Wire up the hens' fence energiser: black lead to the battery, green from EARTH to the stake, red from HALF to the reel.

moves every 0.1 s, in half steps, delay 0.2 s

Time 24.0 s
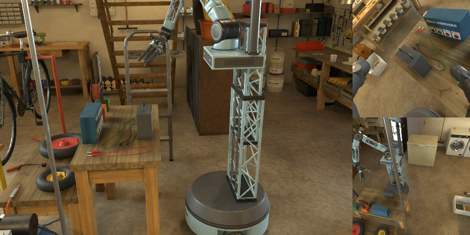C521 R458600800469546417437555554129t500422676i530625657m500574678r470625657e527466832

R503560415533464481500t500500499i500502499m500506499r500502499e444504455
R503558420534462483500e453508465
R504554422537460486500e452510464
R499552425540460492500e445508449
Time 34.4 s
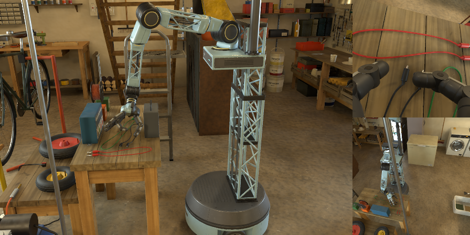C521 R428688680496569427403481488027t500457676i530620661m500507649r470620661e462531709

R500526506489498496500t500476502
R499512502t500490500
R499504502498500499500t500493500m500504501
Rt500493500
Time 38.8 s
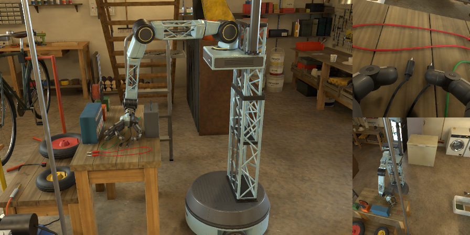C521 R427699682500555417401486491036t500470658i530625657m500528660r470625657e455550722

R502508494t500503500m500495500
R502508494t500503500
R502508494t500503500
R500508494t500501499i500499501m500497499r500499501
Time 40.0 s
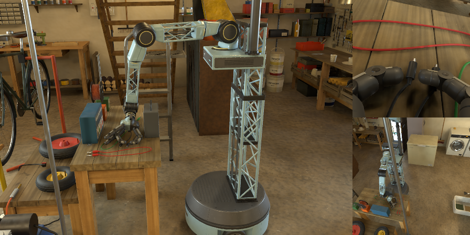C521 R427704679499555417401486492021t500476658i530625656m500520659r470625656e455554721

hold
hold
Rm500501501
hold
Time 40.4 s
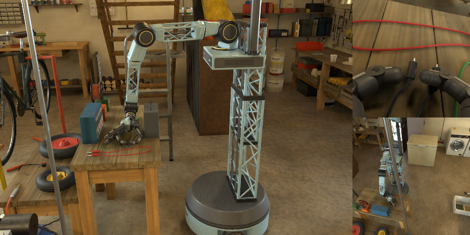C521 R427704679499555417401486492023t500476658i530625656m500522660r470625656e455554721

R501502503
R499504502
R500504500
Rt500501501
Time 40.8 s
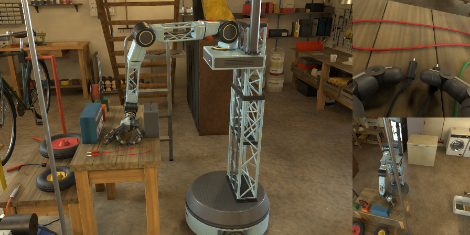C521 R428704679499555417401486492024t500476658i530625656m500522661r470625656e455554721

Rm500499500
hold
hold
R499504502
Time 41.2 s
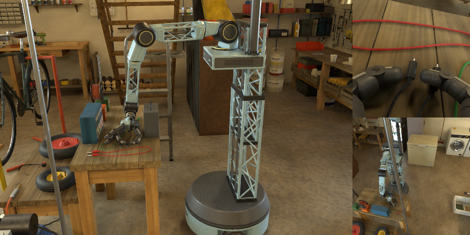C521 R428704679499555417401486492023t500476658i530625656m500522660r470625656e455554721

R501504503t500501500m500498500
Rt500505500m500495500
Rm500495500
R499504502m500495500
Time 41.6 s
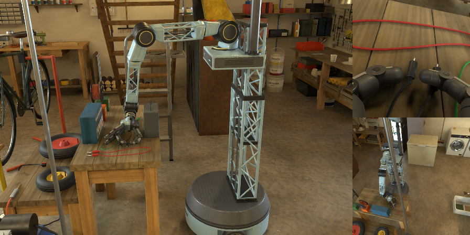C521 R428704679499555417401486492021t500477658i530625656m500521660r470625656e455554721

Rt500504500m500495500
Rt500504499m500495500
Rt500504499m500495500
Rt500504499m500495500
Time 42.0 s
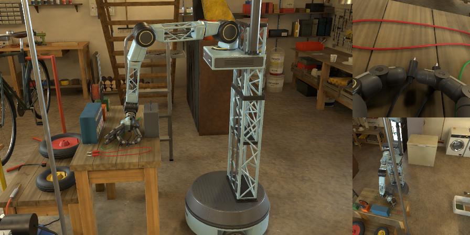C521 R428704679499555417401486492011t500481659i530625656m500515660r470625656e455554721

Rt500501499i500499501m500496498r500499501
Rt500509494i500495505m500484490r500495505
Rt500516489i500493506m500474480r500493506
Rt500519487i500493506m500470476r500493506
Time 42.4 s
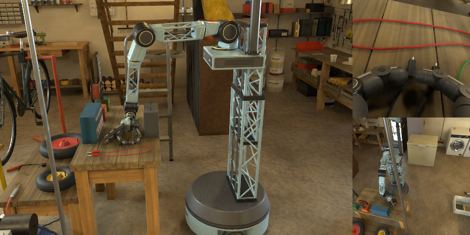C521 R427704679499555417401486492007t500483658i530625657m500513661r470625657e455554721

Ri500492506r500493506
Rt500520487i500492506m500468476r500492506
Ri500492506
Ri500492505r500492506
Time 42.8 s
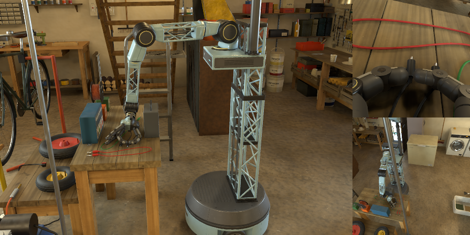C521 R427704679499555417401485492006t500484658i530616664m500513660r470622660e455554721

Ri500492505m500468475r500492506
Ri500493504
R503498499i500493504
R501488498500502496500
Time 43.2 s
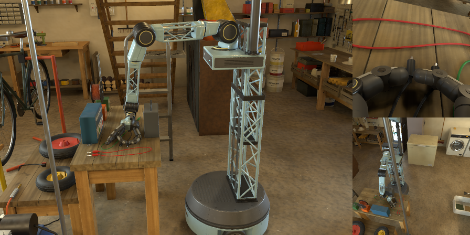C521 R427704679498555417402485492006t500484658i530606671m500513661r470620661e455554721

R502476494501504496500i500495502r500492506
R505466487504508495500r500492505
R510456469508512495500t500518488i500496502m500471478r500492505
R516450453515516495500t500515491i500493503m500475483r500492505
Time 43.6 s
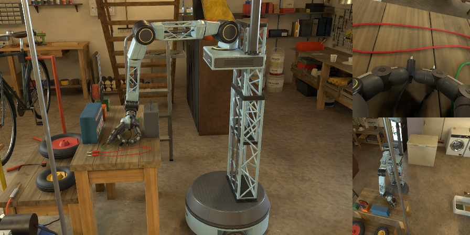C521 R428701679497556417401486494006t500484658i530599675m500513661r470612667e455551721

R530448434519520495500r500492505
R545450423523524496500t500516489i500497501m500473480r500492505e555404414
R558460428520528499500t500518488m500470478r500493504e557414419
R572472442515530501500t500520487i500502499m500468475e552436432
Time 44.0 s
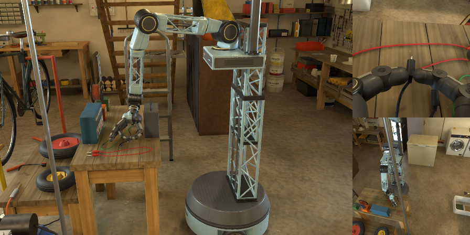C521 R432691668489565425401490505006t500484658i530592677m500513661r470603673e460535712

R582486461509530505500r500498501e547468434
R588496478501530509500t500519488i500501500m500470477r500499500e545492427
R597504488498532510500t500520486m500468474r500499500e544518425
R605510500494534510500r500499500e542540424
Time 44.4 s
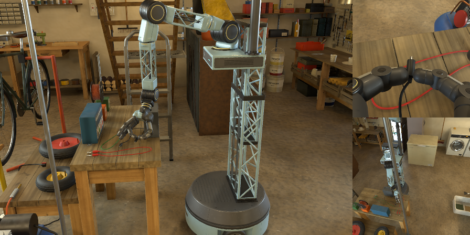C521 R447686658473571435404487525006t500484658i530594677m500513661r470598676e470522697

R610510508491534512500r500498501e538560429
R614514516491534514500e531576437
R614512520491536512500e528582444
R612512526490536509500e525590452
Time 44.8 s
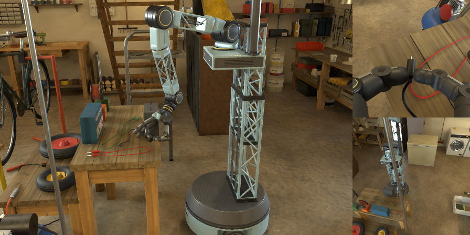C521 R468687658453566441414482548006t500484658i530594677m500513661r470596676e479528682

R603510533491536507500e520596465
R592508546492538505500e509598476
R576506559492538505500
R556506573492538503500
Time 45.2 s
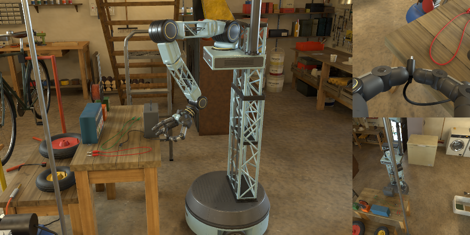C521 R490689665436560452430480569006t500484658i530594677m500513661r470595677e484545672

R535506586493538502500
R516506598491538501500e466576543
R500508605489534500500e462570554
R486508608489532500500e469554548
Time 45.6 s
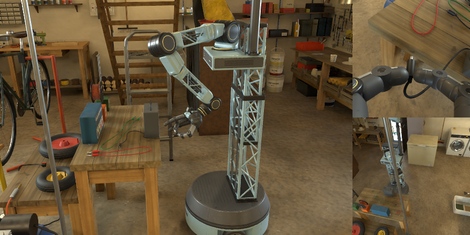C521 R500690681424557469452483586006t500484658i530594677m500513661r470595677e482562674

R477510609490530498500t500519487m500468475r500499500e492530516
R473510605490528498500e514516486
R468510601490528498500t500520487m500467474e504516501
R463510597490526498500e476516536
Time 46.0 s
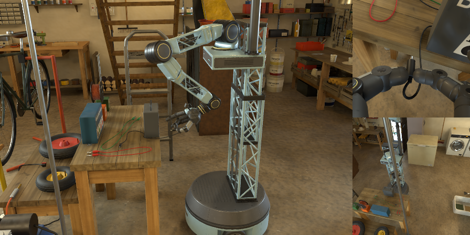C521 R497692704419556482472490595006t500484658i530594677m500513661r470594677e477572682

R458510587492524499500i500500499e459510557
R462510565494522500500
R470508540496518499500
R478506519498512499500t500519487m500468475
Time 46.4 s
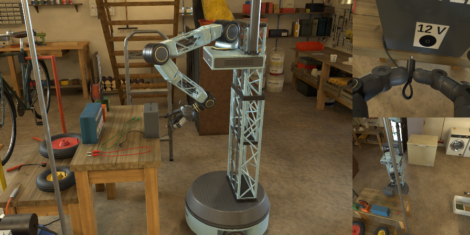C521 R489694723418556492489497599006t500484659i530593677m500513661r470594677e473575687

R484502507t500517489i500500501m500471478
Rt500514491i500497502m500475482r500497501
R498500499t500511493i500494503m500480486r500495502
Rt500509494i500497501m500482488r500497501
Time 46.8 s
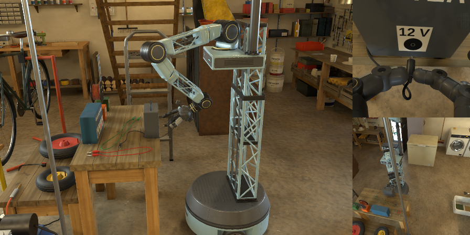C521 R485695727417556497496499600006t500484659i530594676m500513661r470594677e469574694

Rt500509495i500501500r500501500
R498500499
R496498500500502500500i500503499r500503499
R491498501
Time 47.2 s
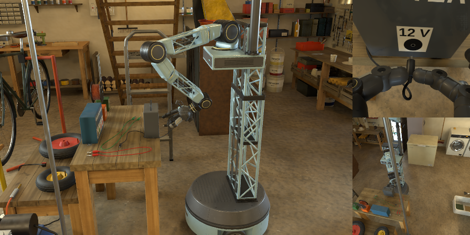C521 R485695727417556497496499600006t500483659i530592678m500512661r470591678e469574694

R489498500501502498500
R489500500503502499500
R491500501
R491500501500502500500
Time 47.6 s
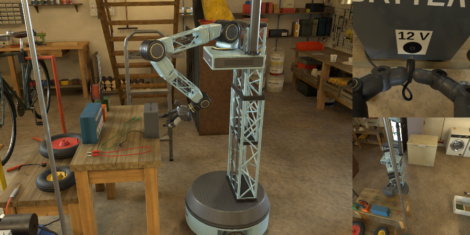C521 R483695727418557499497499600006t500483659i530593677m500512661r470593677e468572694

R489498500500502500500
R489498500
R489498500500502500500
R491500501
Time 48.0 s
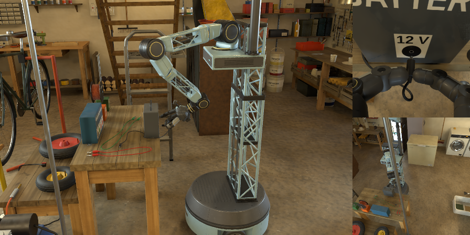C521 R481695727418557500499498600006t500483659i530593677m500512661r470593677e467570695

R491500501
R491500501
R491500501
R489500500
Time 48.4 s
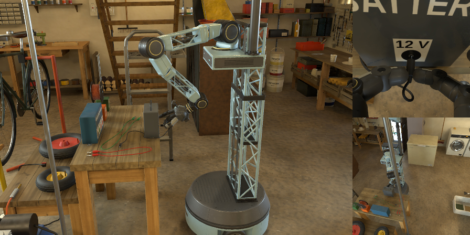C521 R479695727418557501499498600006t500483659i530593677m500512661r470593677e467568696

R489500500t500510494i500501499m500481487r500501499e502492494
R489498500t500512493m500478485e503490493
R502500501t500515491m500476482e497500503
hold
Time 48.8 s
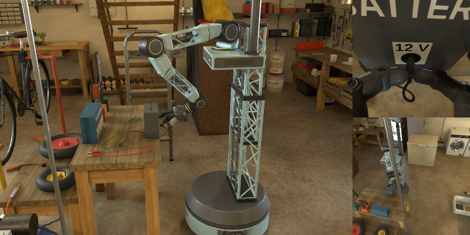C521 R478695727418557501500498600006t500483659i530595676m500512660r470593677e466567696

hold
Rm500476483
hold
hold
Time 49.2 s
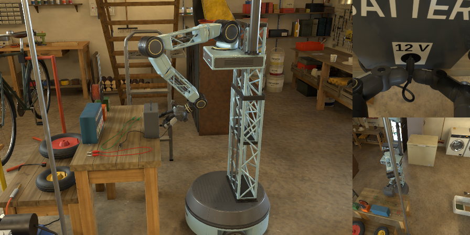C521 R478695727418557501500498600006t500483659i530595676m500512660r470594676e466567696

R500498500
R498498499502500501500t500516490m500475482
hold
R496500499t500515491m500476483
R496500500t500517489m500473480
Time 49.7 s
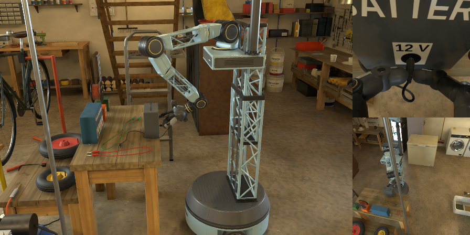C521 R478695727418557501500498600006t500483659i530595676m500512660r470594676e466567696

R491500501t500519488m500471478
R475500499t500521486m500469475
R460500498
hold
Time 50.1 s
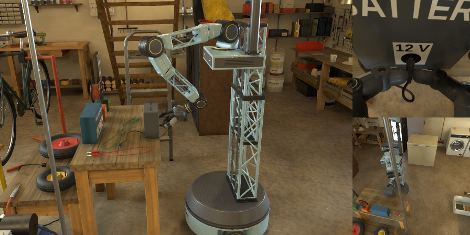C521 R478695727418557501500497600006t500483659i530595676m500512660r470594676e466567696

R482500497t500521485m500469477
R493502497500500500500
hold
hold
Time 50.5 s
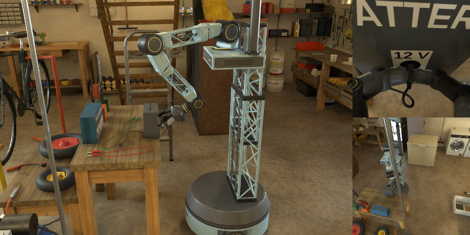C521 R474694727418557502500497600006t500483659i530599674m500512660r470594676e465564698

hold
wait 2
R501500498t500517489i500497502m500475484
R503498499t500506497i500499501m500491496
R506496500t500499500i500499500m500499500
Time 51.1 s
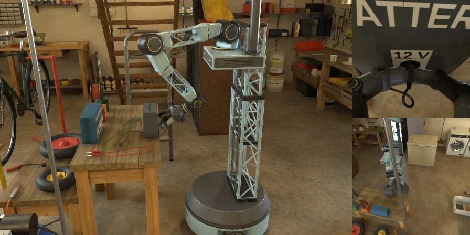C521 R473694727418557502500497600006t500483659i530598674m500512660r470594676e465564698

R511490498i500499500m500501500
R521478495
R528466487503496499500t500498500m500502500
R532456472508494501500t500497500i500506497m500504500r500507497
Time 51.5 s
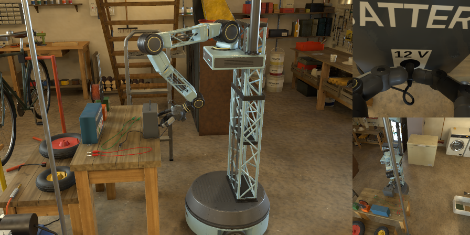C521 R475693727418557502500497600007t500482659i530598674m500512661r470594676e465564698

R533448453513490501500t500494499i500514492m500507499r500518490e533458446
R531442430517486500500t500492499i500516490m500510500r500520489
R527438414521482502500t500490499i500515490m500511500r500519487
R521438407522480500500t500489500i500511492m500511500r500513491
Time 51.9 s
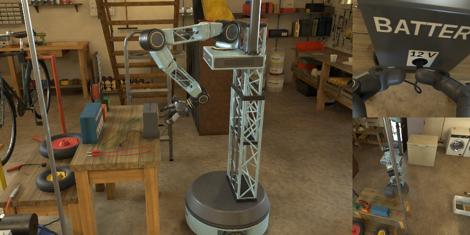C521 R482683720418557501494491599015t500479659i530607670m500517660r470605671e469558691

R518440404520478497500t500493500i500508494m500508500r500509493
R508446400519476496500i500507495r500505496
R498450399517472496500t500498500r500502498
R481458398511468494500r500503497e541390492
